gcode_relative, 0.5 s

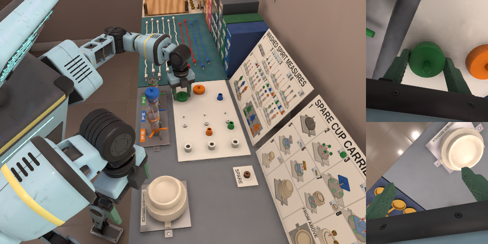R 497 -22 237, 0 0 -100, 0 100 0, 110. L 339 582 16, -1 0 -100, 71 70 -1, 56. Base. Camera 737 -219 755, -31 63 -71, 91 41 -4

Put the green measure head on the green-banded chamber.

T2 G91 G1 X-20.3 Y-9.6 Z76.3 A0.1 B-0.1 C6.5 S46.4
